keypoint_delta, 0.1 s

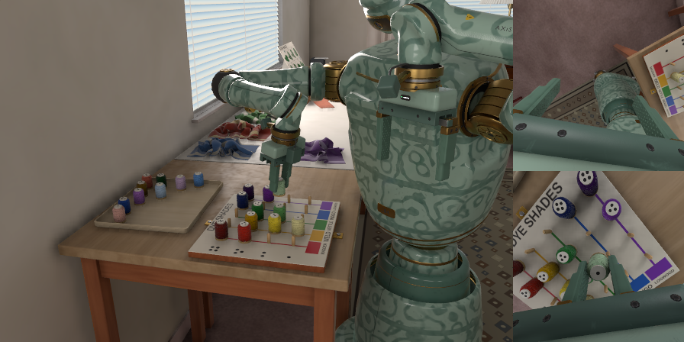R 43 428 1062, -11 99 12, 71 0 70, 30. L 240 248 696, 0 100 0, -51 0 86, 110. Base. Camera 524, -1 35 94, 100 3 0

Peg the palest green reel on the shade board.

R534504461505500502498500494 L500500500500500500500500500
